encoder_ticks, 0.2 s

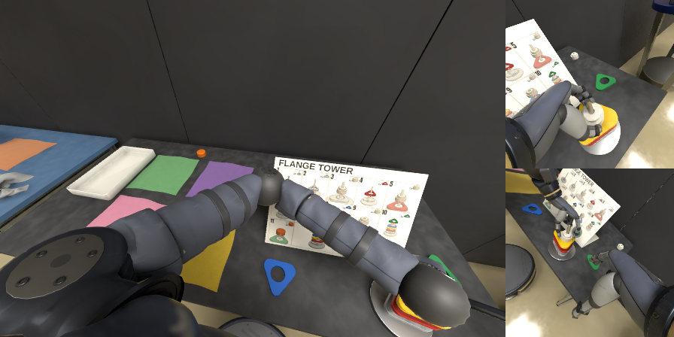R joints 50 110 -55 102 137 -68 -54, 350 -475 223, -12 12 -99, 71 70 -1, 96, tips 16 -12 123, 24 106 124, 7 106 125, -10 41 66, -22 39 59. L joints 74 -9 -92 99 33 -81 114, 397 -252 122, -4 -43 -90, -100 8 1, 45, tips 16 -14 124, 24 -73 125, 6 -74 125, -10 -43 56, -22 -42 51. Torso joints 689. Base. Head 30 42. Camera 122 42 587, 64 37 -67, 50 -87 0
2617,3299,1423,3214,3608,1273,1436,96,16,-12,123,24,106,124,7,106,125,-10,41,66,-22,39,59,2889,1945,1006,3178,2419,1122,3344,45,16,-14,124,24,-73,125,6,-74,125,-10,-43,56,-22,-42,51,689,0,0,2048,2390,2525

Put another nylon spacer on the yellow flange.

2617,3299,1423,3214,3608,1273,1436,96,16,-13,123,23,106,124,7,107,125,-10,40,66,-22,39,59,2888,1944,1006,3177,2419,1123,3344,50,16,-10,124,24,-76,125,6,-78,125,-10,-42,56,-22,-42,51,689,0,0,2048,2389,2525
